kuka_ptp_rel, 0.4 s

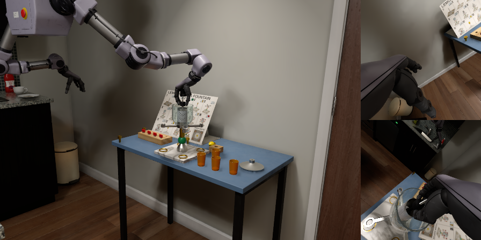R joints 34 29 58 60 -106 -104, 493 -431 276, 0 0 -100, -10 100 0, 25, tips 15 24 124, 22 64 125, 5 63 125, -11 40 66, -27 38 60. L joints -27 24 126 12 -60 16, 347 344 270, 0 0 -100, -100 0 0, 96, tips 15 12 123, 26 -105 124, 5 -106 125, -16 -106 122, -40 -102 103. Torso joints 761. Base. Camera -674 -1414 562, 74 63 -24, 65 -76 1

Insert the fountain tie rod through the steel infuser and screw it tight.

R: PTP_REL {A1 -20.24, A2 6.98, A3 25.30, A4 2.87, A5 29.88, A6 48.29}
R: GRIP(7.0)
R: SET_thumb({thumb_x 0.9, thumb_y 11.3, thumb_z -1.9})
R: SET_index({index_x -0.3, index_y -3.8, index_z -1.7})
R: SET_middle({middle_x 0.0, middle_y -2.3, middle_z -2.2})
R: SET_ring({ring_x 0.1, ring_y 1.0, ring_z -2.1})
R: SET_little({little_x 0.0, little_y 0.0, little_z -2.1})
L: PTP_REL {A1 0.13, A2 0.07, A3 -0.06, A4 0.05, A5 -0.02, A6 0.01}
